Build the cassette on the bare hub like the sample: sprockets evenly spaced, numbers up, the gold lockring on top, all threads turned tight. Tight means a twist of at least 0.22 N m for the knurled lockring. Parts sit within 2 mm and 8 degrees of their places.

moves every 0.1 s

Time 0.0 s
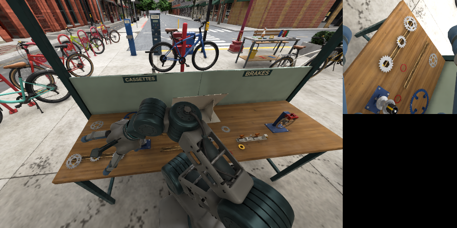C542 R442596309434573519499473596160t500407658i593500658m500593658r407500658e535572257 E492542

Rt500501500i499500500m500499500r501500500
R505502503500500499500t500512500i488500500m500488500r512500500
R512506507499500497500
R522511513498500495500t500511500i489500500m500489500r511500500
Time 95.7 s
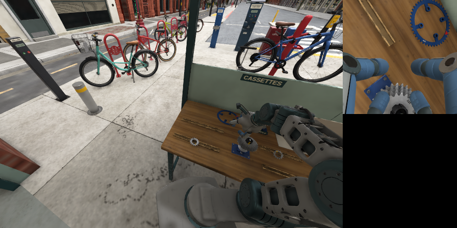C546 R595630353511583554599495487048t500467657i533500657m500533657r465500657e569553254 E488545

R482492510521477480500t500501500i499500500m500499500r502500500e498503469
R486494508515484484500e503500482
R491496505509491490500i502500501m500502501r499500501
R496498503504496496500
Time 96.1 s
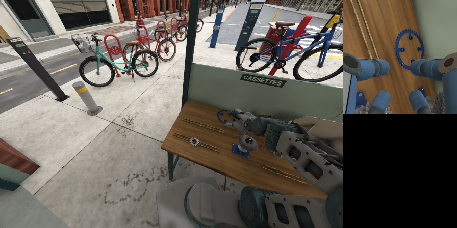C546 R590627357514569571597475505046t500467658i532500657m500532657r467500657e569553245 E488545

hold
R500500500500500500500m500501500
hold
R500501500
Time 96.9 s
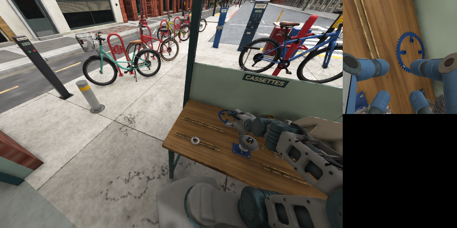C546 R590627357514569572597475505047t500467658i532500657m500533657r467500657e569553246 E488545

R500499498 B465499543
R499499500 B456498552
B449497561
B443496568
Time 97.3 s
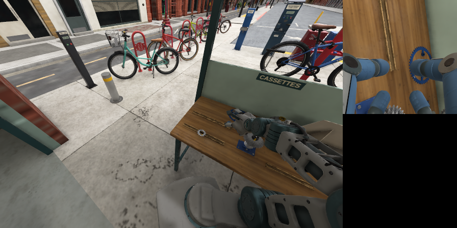C546 R589627357514568572597475505047t500467658i532500657m500533657r467500657e569553247 E488545

B439496571
R500500500 B437496573
B436496574
R500500500500499500500 B437495574
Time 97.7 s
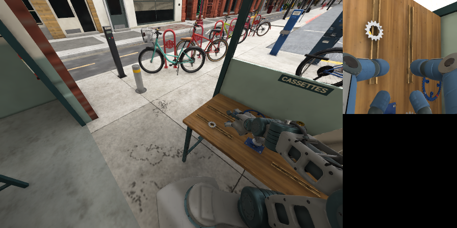C546 R589627357514568572597475505047t500467658i532500657m500533657r467500657e568553248 E488545

B440496571
B444496564
B450497556
B458498548
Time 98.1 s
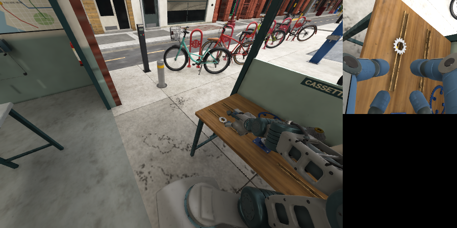C546 R589626357513568572597475506047t500467658i532500657m500533657r467500657e569553245 E488545

B468498537
B477499526
R501501501 B487499513
R501501500500501500500 B494499501
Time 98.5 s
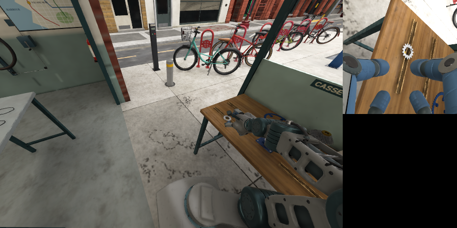C545 R589626357513568572597475506047t500467658i532500657m500533657r467500657e569553246 E488545

B492499491
B482500477
R501499497 B471500462
R502499497 B461501449
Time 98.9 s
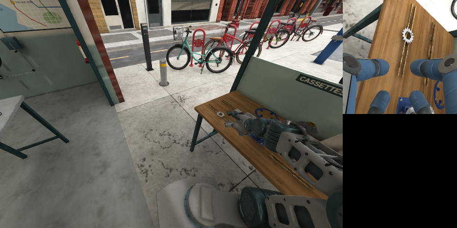C546 R590627357514568572597475505047t500467658i532500657m500533657r467500657e569553248 E488545

B453502438
R501499499 B447503429
B443504424
B440505421
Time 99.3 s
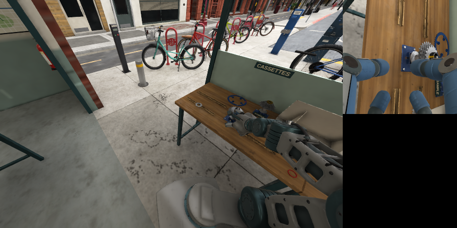C546 R590627357514568572597475505047t500467658i532500657m500533657r467500657e568553249 E488545

B439505421
B440505426
B444504430
B449504437
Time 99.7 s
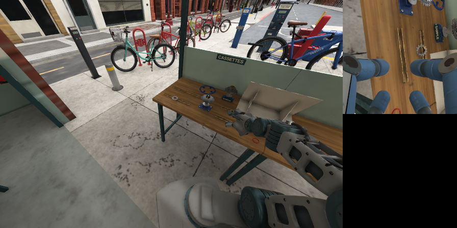C546 R590627357514568572597475505047t500467658i532500657m500533657r467500657e569553245 E488545

B456503446
B465503458
B474502470
R498501502 B484501484
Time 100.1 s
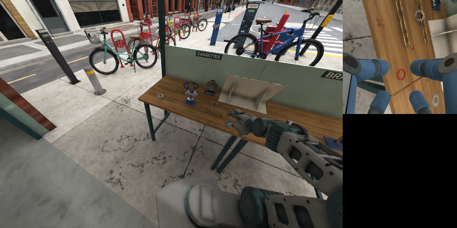C546 R590627357514568572597475505047t500467658i532500657m500533657r467500657e569553246 E488545

B496501495
B507501492
B517501480
B527500463
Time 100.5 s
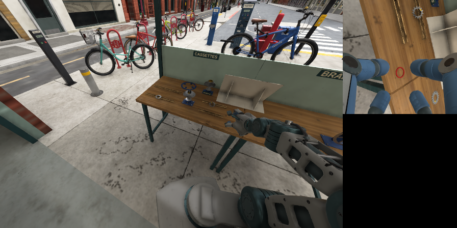C546 R590627357514568572597475505047t500467658i532500657m500533657r467500657e569553244 E488545

B537499449
B545498439
R501500501 B551498433
B556497427
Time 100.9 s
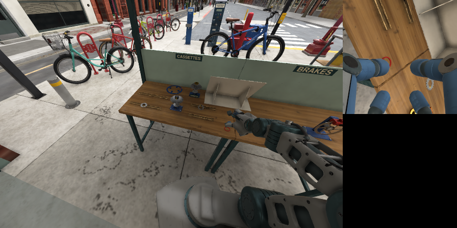C546 R590626357514568572597475505047t500467658i532500657m500533657r467500657e570553243 E488545

R501500500 B559496422
B561495420
B561495422
B559495426
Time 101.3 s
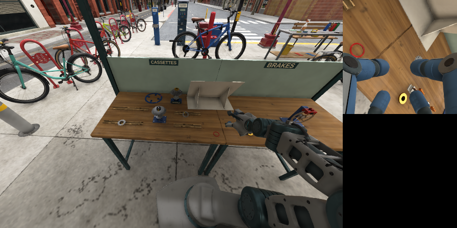C546 R590627356514568572597475505047t500467658i532500657m500533657r467500657e569553245 E488545

B555496432
B549496440
B542497449
B533498460
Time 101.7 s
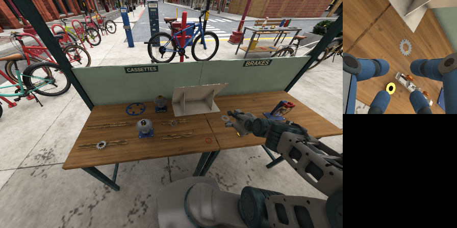C546 R590627356514568572597475505047t500467658i532500657m500533657r467500657e569553243 E488545

B524498473
R499500499 B514499485
R499500500
hold
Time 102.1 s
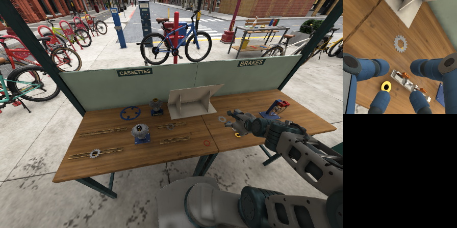C546 R590627357514568572597475505047t500467658i532500657m500533657r467500657e569553245 E488545

hold
hold
R494507500495498499500 B500500500
R487516499489496498500
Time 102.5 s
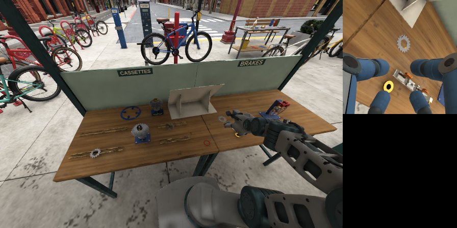C546 R588629357513572569596475508047t500467658i532500657m500533657r467500657e569553246 E488545

R480525501483493498500
R474532501478491498500
R471537500476490498500
R470538500477490498500
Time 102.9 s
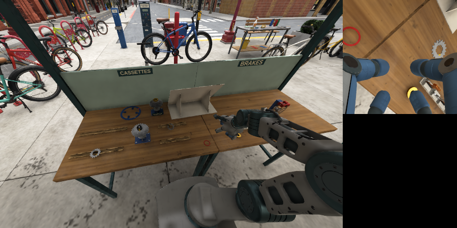C546 R577643356508589545593477528047t500467658i532500657m500533657r467500657e572552260 E488545

R470538500477489499500
R470537500477489500500
R473534500477489501500
R477530500479489502500e493511554
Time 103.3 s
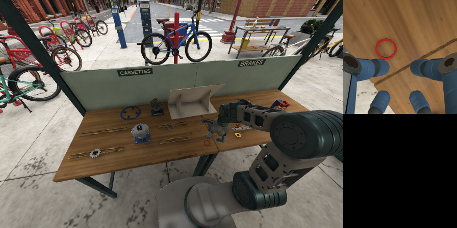C546 R565658355503599514587490548047t500467658i532500657m500533657r467500657e570553284 E488545

R483523500483491503500
R488516499489494502500
R492510500495497501500
R494506500
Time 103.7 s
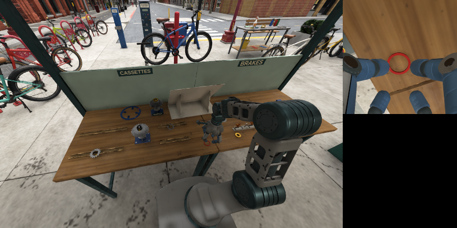C546 R560665354500600500583500556047t500467658i532500657m500533657r467500657e568556297 E488545

R498503499
hold
hold
hold
R500507500
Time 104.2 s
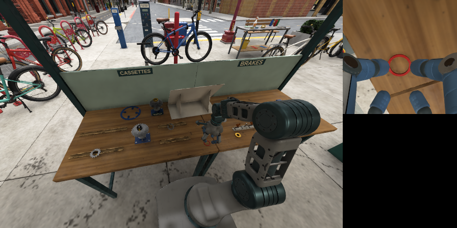C546 R560665354500600500583500556047t500467658i532500657m500533657r467500657e568556298 E488545

R500515501
R499520501
R499521500
R500519500
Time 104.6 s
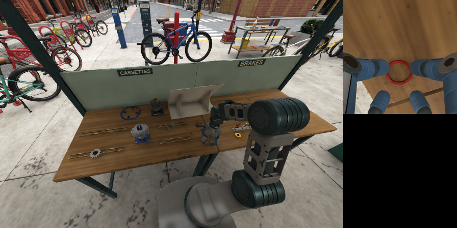C546 R560673355500600500583500556047t500467658i532500657m500533657r467500657e567558303 E488545

R500515500
R500510500
R500505500
R500502500
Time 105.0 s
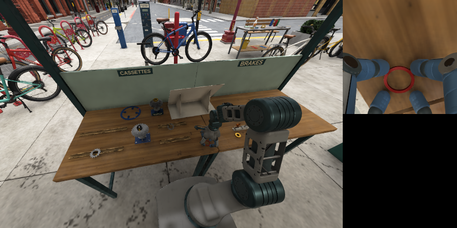C546 R560677355500600500583500556047t500468657i532500657m500533657r467500657e567560306 E488545

hold
R501502500500500500500t500505500i495500500m500495500r505500500
hold
Rt500505500
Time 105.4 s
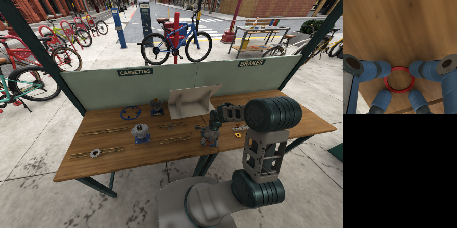C546 R560677355500600500583500556039t500471657i529500657m500530657r470500657e567560306 E488545

Rt500505500i495500500m500495500r505500500
Rt500505500i495500500m500495500r505500500
Rt500505500i495500500m500495500r505500500
Rt500505500i495500500m500495500r505500500
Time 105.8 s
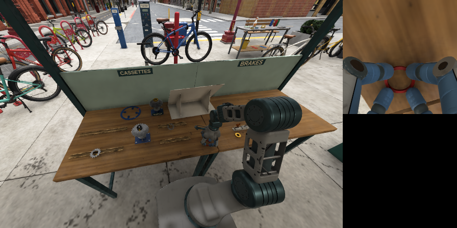C546 R560677355500600500583500556031t500476658i524500657m500525658r474500658e567560306 E488545

Rt500505500i495500500m500495500r505500500
Rt500506500i495500500m500495500r506500500
Rt500506500i494500500m500494500r506500500
Rt500506500i494500500m500494500r507500500
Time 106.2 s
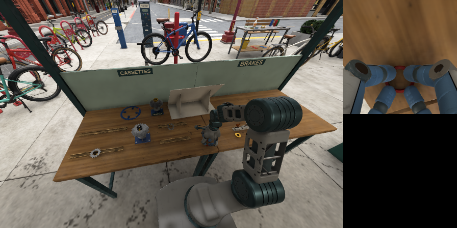C546 R560677355500600500583500556023t500480659i520500658m500521658r478500658e567560306 E488545

Rt500503499i498500499m500498499r502500499
Rt500505497i494500497m500493497r507500497
Rt500508495i489500494m500489494r511500494
Rt500510495i486500493m500486493r514500493
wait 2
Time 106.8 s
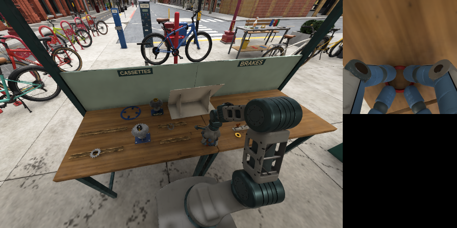C546 R560677355500600500583500556023t500480658i520500658m500521658r478500658e567560305 E488545

R500499500
R499494500
R493485501500499500500
R483478502500497500500
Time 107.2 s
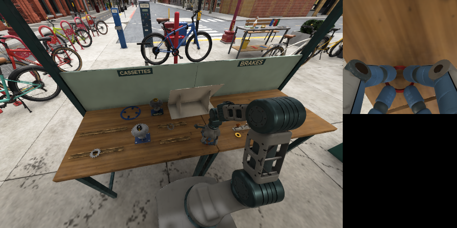C546 R558673355500600500582500557022t500480658i520500658m500521658r479500658e566559303 E488545

R467477503500496500500
R453480504500495500500
R446482505499495500500
R445483505499495500500
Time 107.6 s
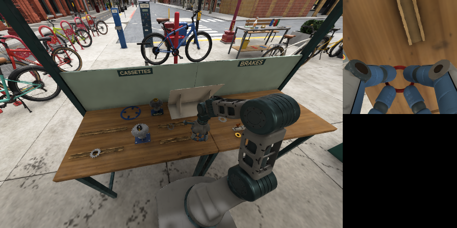C546 R538664357500600500578500562022t500480658i520500658m500521658r479500658e561556302 E488545

R446483505500495500500e482502506
R446483504500494500500
R446482504500494500500
R446483506500495501500
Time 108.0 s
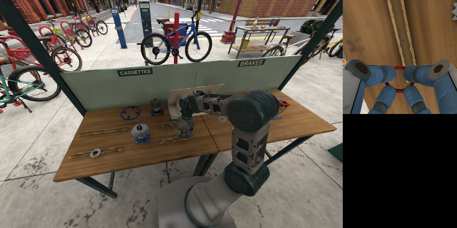C546 R518658358501600500574499568022t500480658i520500658m500521658r479500658e553557306 E488545

R446483505500495501500
R446482504500495500500
R446482505500494500500
R446483505500494500500
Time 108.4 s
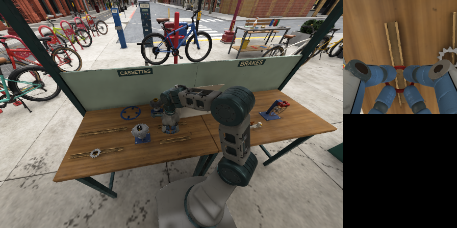C546 R492649360500600500567500574022t500480658i520500658m500521658r479500658e542558312 E488545

R446483505500495500500
R446483505500495500500
R446484505500495501500e467511516
R446484504500494501500
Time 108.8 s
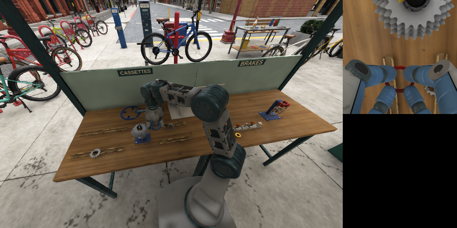C546 R470642362500600500562500579022t500480658i520500658m500521658r479500658e528561320 E488545

R446487504500495500500
R446491505500495500500
R454497504501496500500
R465502503501497501500
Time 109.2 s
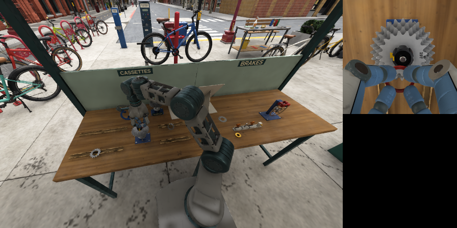C546 R449639364501600500556500583022t500480658i520500658m500521658r479500658e511566326 E488545

R479506502
R489509501
R496507500
R499504500
